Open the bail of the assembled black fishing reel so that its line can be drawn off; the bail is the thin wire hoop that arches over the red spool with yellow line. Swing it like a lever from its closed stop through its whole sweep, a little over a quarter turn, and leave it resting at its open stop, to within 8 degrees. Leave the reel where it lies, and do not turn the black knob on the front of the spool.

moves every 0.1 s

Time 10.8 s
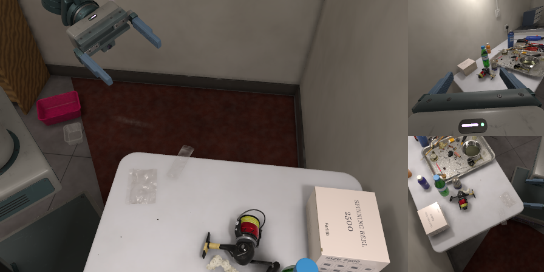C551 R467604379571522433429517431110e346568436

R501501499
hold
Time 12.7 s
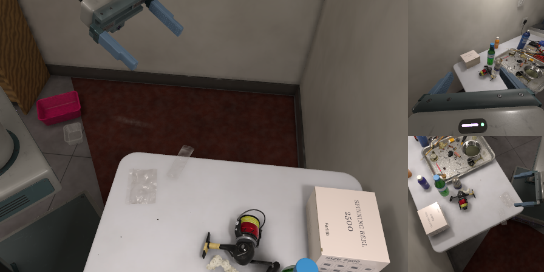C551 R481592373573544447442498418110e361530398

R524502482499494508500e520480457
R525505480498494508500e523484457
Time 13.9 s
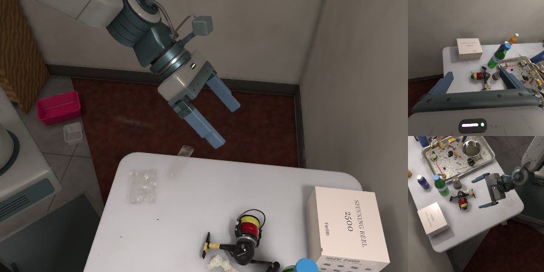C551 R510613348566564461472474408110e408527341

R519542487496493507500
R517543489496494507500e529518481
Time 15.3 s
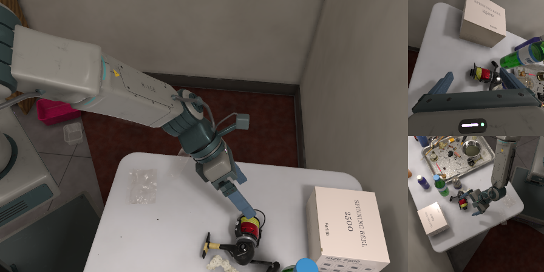C551 R522659339558574467503457410110e441554323

R501503499
hold
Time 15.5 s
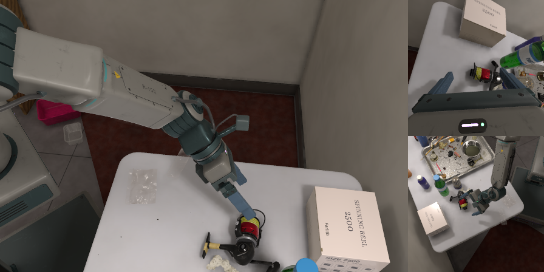C551 R522660339558574467503457410110e441555323

hold
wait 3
R503502501
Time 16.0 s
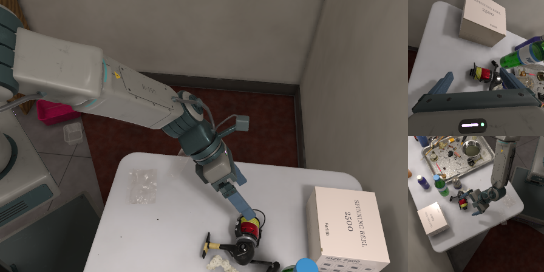C551 R522660339558574467503457410110e441555323

hold
hold
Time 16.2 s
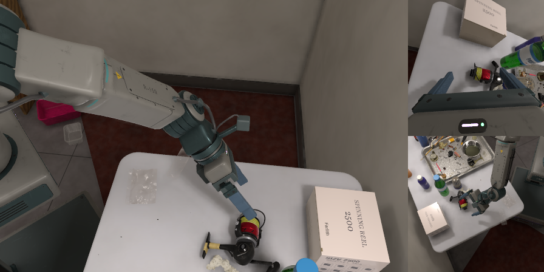C551 R523660339558574467503457410110e442555323

R501502500
hold
R502503500500500501460
R509509498500499500460
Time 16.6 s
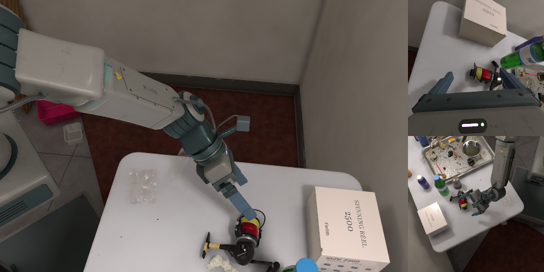C551 R523661339558574467503457410110e442555323

R518517496501499500460
R525525493501500500460
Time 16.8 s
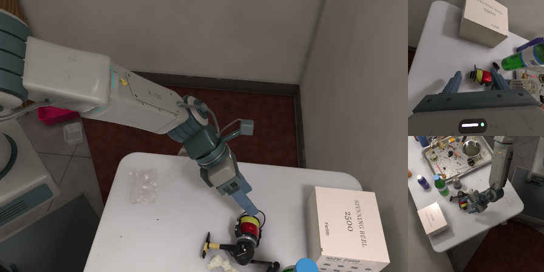C551 R526664338558575468504458410069e444558322

R527529491501500499460e512524487
R522527491501499499483e509522487
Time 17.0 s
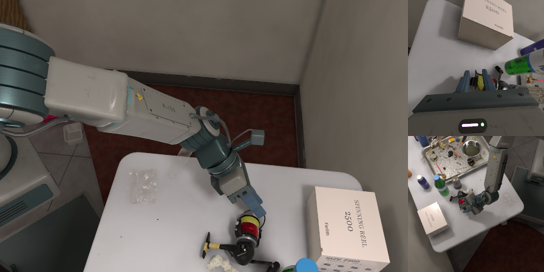C551 R530668337558575468504458409028e448564321

R515521492e504515489
R508513495500500500500
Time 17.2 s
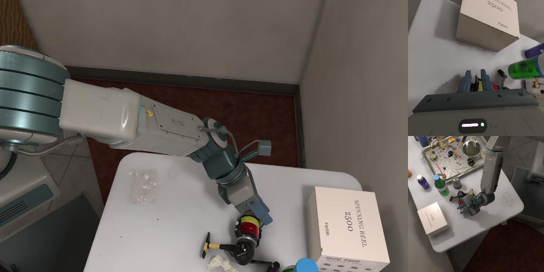C551 R534674334559575469504459409022e450569319

R504508498
R502504499
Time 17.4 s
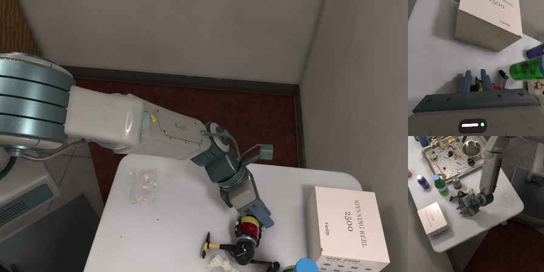C551 R535675334559575469504459409022e451570319

hold
hold
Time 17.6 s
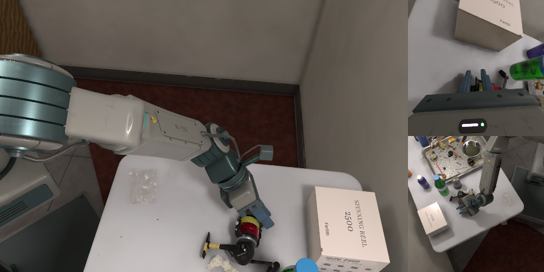C551 R535675334559575469504459409022e451570319

R501502500500500500478
hold
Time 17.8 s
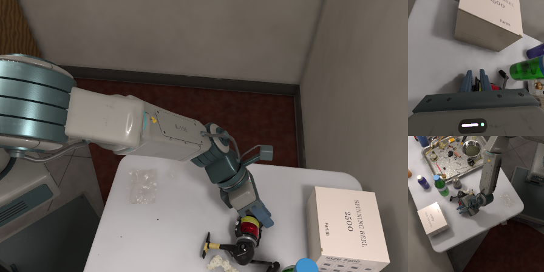C551 R535675334559575469504459409017e451570319

hold
hold
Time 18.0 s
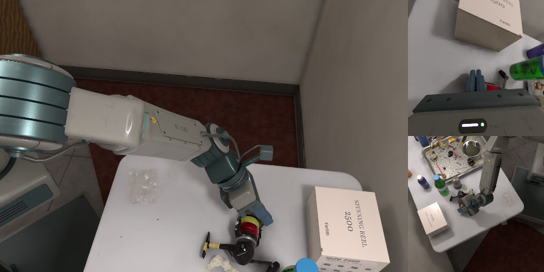C551 R535675333559575469504459409002e451570319

R502501500501501499500
R502500499504503498500
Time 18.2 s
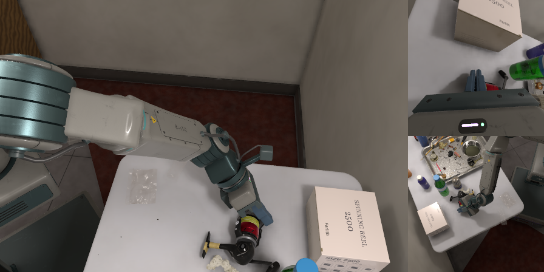C551 R535675333559574469504459409002e451570319

R502499498508507497500
R502498496512510495500
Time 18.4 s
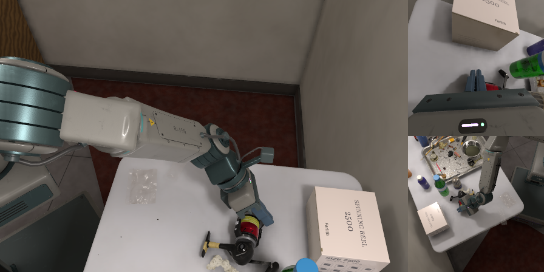C551 R535674333559575470497465406002e450570317

R503498495514512493500
R503499495515512493500e485501476
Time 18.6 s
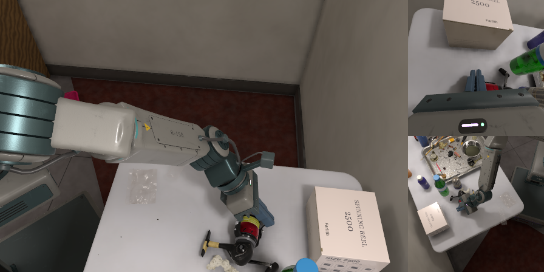C551 R536673332560575473488475404002e449570315

R502499494515513493500e484503475
R502499494515513493500
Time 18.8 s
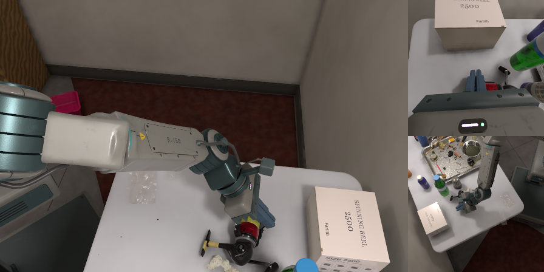C551 R536672330562575475478485404002e447571311

R501500494515513493500
R501500494515512493500
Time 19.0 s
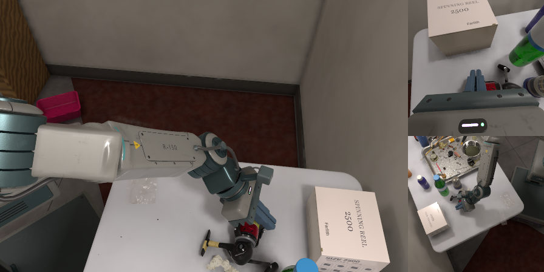C551 R536672329563574476471494404002e445573307

R501500494515512493500
R500500494515512493500
